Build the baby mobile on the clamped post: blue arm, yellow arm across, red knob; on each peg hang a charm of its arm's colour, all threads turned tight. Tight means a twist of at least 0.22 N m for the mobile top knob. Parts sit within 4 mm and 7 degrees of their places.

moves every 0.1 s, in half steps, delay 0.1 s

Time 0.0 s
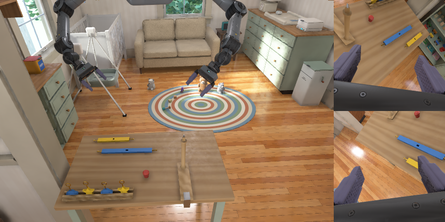C536 R402647523570560461435530430094e343562612 L534644493430562463437471572094e603569584

hold
B501500495
B504499484
B509497468
B513496453
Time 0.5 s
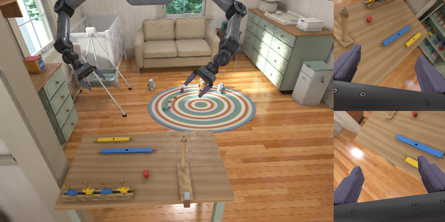C536 R398648524569560459433530432094e343562614 L530644490429562466439471574094e602569581

B516496442
B517495435
B518494432
B518494433
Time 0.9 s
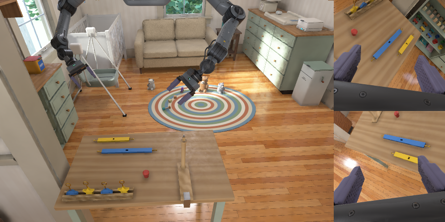C536 R380647533560560447422530445094e342562630 L503644475424561479454471584094e591569554

B516495439
B513496449
B510497461
B506499475
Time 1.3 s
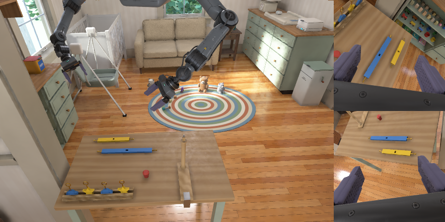C536 R364647545550560437413530460094e343562648 L474644467422562493469471591094e574569527

hold
hold
hold
hold
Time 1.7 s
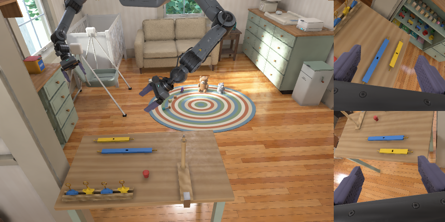C536 R362648548548560436412530462094e345562653 L470644466421562495472471592094e570569521

L497500500500500500460
L489502503497504500460
L476504504494508500460
L455508509487512501500
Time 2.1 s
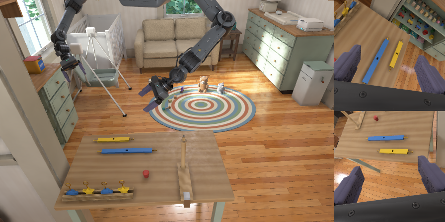C536 R362648548548560436412530462094e345562653 L468644466421562496474473593094e569569521

L436514513480518500462
L424516517479520499500
L419514516479522499500
L422516516479522501500
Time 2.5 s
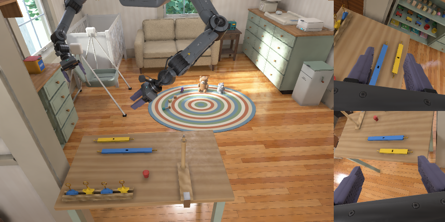C536 R362647547548560436412530462094e345562653 L454647469421561498487486598052e561573518

L429514514480520500500
L449510511486514500500
L469504506492508500500
L487504504
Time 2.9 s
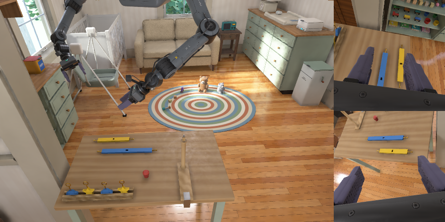C536 R361647547548560436412530462094e344562653 L440650472420561501500499600052e550575514

hold
L500500500499500501500
hold
L500500500
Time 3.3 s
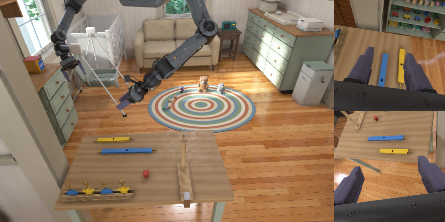C536 R362647548548560436412530462094e345562653 L439650473420560501501500600052e548576514

hold
R500504500 L501504499
R500514500e500514500 L500512500e497514500
R500524500e499524501 L500522500e500526500
R501530501e499532501 L499530501e500534500
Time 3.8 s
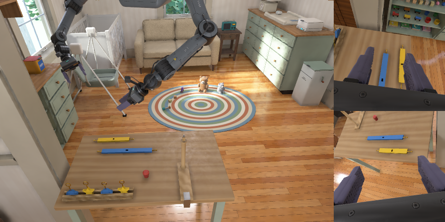C536 R362650547548560436412530462094e345563652 L439652472420560501501500600052e548577514

R500536500e500536500 L500538500e499538499
R500546500e501544499 L500546500e496542499
R500550500e503548497 L500550500e494544500
R500548500e503546497 L500546500e494542500
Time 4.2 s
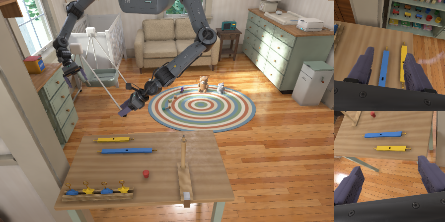C536 R362657548548560436412530462094e345572652 L439660472420560501501500600052e548585515

R500538500e500538500 L500538500e500538500
R500536500e499536501 L500536500e500538500
R500538500e500538500 L500540500e499538499
R500538500e500538500 L500540500e499538499
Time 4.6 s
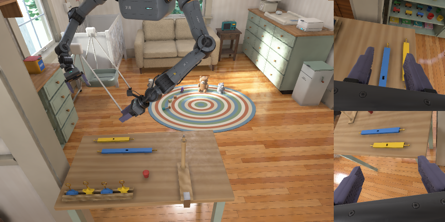C536 R362667548548560436412530462094e345581652 L439669472420560501501500600052e548594515

R500536500e499538501 L501536499e500538500
R500540500e500540500 L500538500e500540500
R500540500e500540500 L500538500e500540500
R500538500e499538501 L500538500e500540500
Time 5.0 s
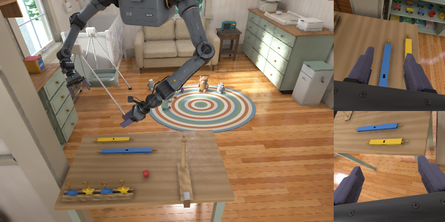C536 R362677548548560436412530462094e345590652 L439679472420560501501500600052e548603515

R500538500e500538500 L500540500e500540500
R500540500e500540500 L500540500e499538499
R500538500e500538500 L500536500e500538500
R500538500e500538500 L501538499e500538500
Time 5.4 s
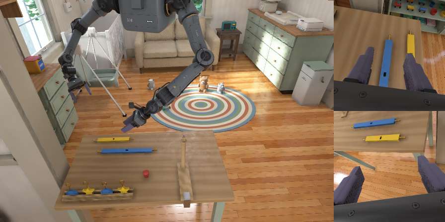C536 R362686548548560436412530462094e345598652 L439688472420560501501500600052e547612515

R500538500e500538500 L501538501e500538500
R500536500e499536501 L500536500e500538500
R500536500e499536501 L500536500e499538499
R500538500e500538500 L500538500e499538499
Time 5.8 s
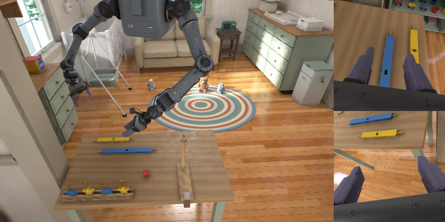C536 R362694548548560436412530462094e345607652 L439696472420560501501500600052e548620515

R500538500e500538500 L500538500e499538499
R500538500e500538500 L500538500e499538499
R499536499e500538500 L500536500e499538499
R500536500e500538500 L500536500e500538500
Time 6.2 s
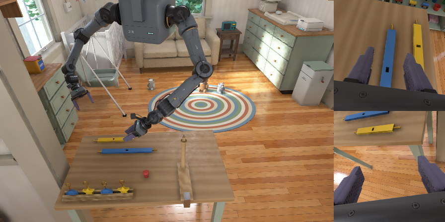C536 R362702548548560436412530462094e345615652 L439705472420560501501500600052e548629515

R500538500e500538500 L500538500e499538499
R500536500e499536501 L500536500e501538499
R500528500e496532504 L500528500e504536499
R500518500e496522504 L500518500e504528499
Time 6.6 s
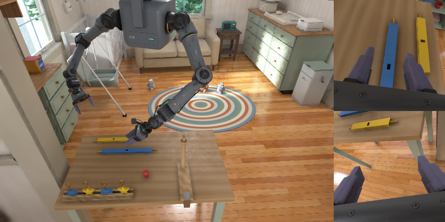C536 R362710548548560436412530462094e345623652 L439713472420560501501500600052e548637515

R500508500 L500508500e501512499
Le499502499
hold
hold
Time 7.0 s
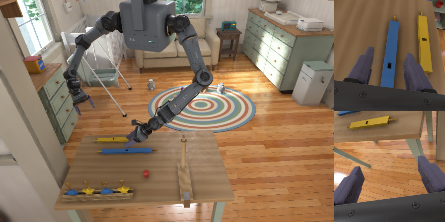C536 R362712547548560436412530462094e344626653 L439714472420560501501500600052e549640514

L500502503
R500502500 L499510507
L499522513501500499500
L493542513
L484558510
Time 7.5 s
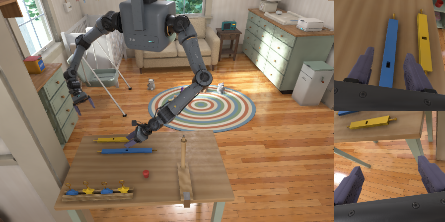C536 R362712547548560436412530462094e344626653 L439716473420560501501500600052e548641515

L480564506
L480558503
L486544500
L493528499
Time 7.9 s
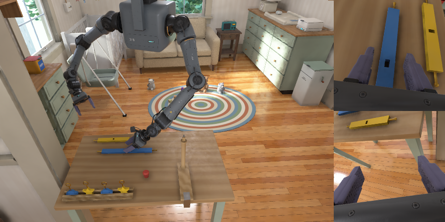C536 R361712548548560436412530462094e344626653 L435729475420561501501499600052e538645516

L499512499
hold
L500502500
L500502500500500500460
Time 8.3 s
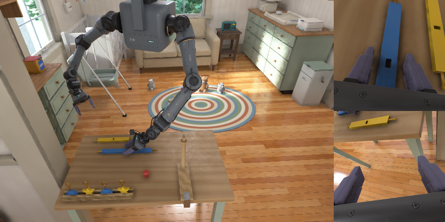C536 R362712548548560436412530462094e344626653 L434733475420561501501500600052e535646516

L500500500500500500460
L500500500500500500460
hold
L500500500
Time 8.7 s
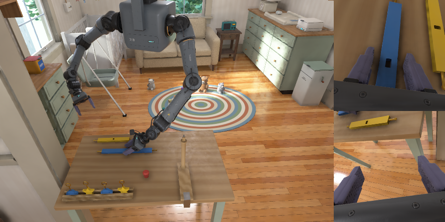C536 R362712548548560436412530462094e344626653 L434733475420561501501500600049e535646517

L500500500500500500460
L500500500500500500470
hold
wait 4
L500484500
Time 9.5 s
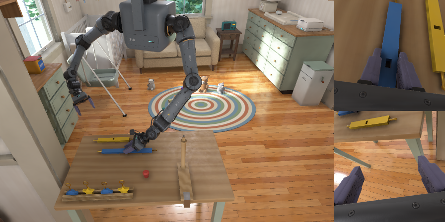C536 R362712548548560436412530462094e344626653 L434733475420561501501500600029e535646517

L504464499
L521442493
L542426489
L565426483500500500500
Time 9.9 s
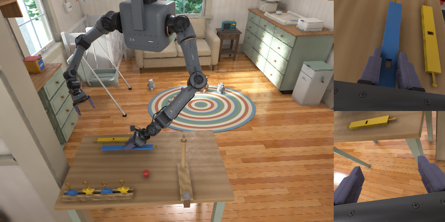C536 R361712548548560436412530462094e344626653 L437724474421561501501500600029e541644516

L579436480e579468505
L585440480500498500500
L583440481
L583438479
